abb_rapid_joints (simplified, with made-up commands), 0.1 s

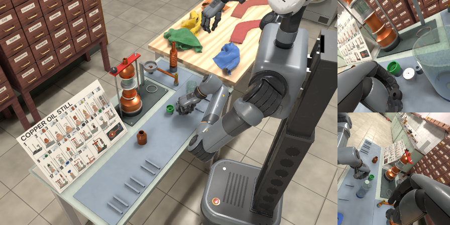R joints 51 145 -45 144 156 -42 -43, 365 -296 1119, 0 0 -100, 67 74 0, 9, tips 17 34 123, 25 60 124, 6 59 125, -13 40 67. L joints 32 25 -83 114 0 -106 111, 393 -13 820, 0 0 -100, -92 -39 0, 20, tips 16 -27 123, 25 -65 126, 6 -63 125, -13 -41 58. Torso joints 685. Base. Camera 141 992 1956, 22 -63 -74, -95 -32 0
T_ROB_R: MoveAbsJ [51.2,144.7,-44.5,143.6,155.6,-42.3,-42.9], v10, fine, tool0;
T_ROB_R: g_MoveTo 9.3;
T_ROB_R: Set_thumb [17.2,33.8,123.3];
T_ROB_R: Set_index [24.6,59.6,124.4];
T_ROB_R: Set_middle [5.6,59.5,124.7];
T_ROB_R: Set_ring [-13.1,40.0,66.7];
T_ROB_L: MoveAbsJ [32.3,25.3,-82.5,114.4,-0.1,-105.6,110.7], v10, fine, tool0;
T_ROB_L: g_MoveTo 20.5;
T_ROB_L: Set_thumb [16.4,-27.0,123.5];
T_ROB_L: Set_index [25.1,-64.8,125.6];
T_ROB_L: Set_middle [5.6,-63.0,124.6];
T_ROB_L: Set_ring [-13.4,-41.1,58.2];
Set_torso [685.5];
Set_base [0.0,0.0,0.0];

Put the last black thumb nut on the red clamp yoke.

T_ROB_R: MoveAbsJ [51.2,144.7,-44.5,143.7,155.5,-42.3,-42.9], v10, fine, tool0;
T_ROB_R: g_MoveTo 9.1;
T_ROB_R: Set_thumb [17.2,33.1,123.3];
T_ROB_R: Set_index [24.6,60.4,124.9];
T_ROB_R: Set_middle [5.6,59.4,124.8];
T_ROB_R: Set_ring [-13.3,39.9,66.1];
T_ROB_L: MoveAbsJ [35.0,27.6,-79.3,120.9,3.1,-108.6,106.6], v300, fine, tool0;
T_ROB_L: g_MoveTo 5.5;
T_ROB_L: Set_thumb [17.6,-40.2,120.1];
T_ROB_L: Set_index [24.1,-55.6,123.2];
T_ROB_L: Set_middle [5.6,-57.0,122.4];
T_ROB_L: Set_ring [-13.3,-41.5,56.9];
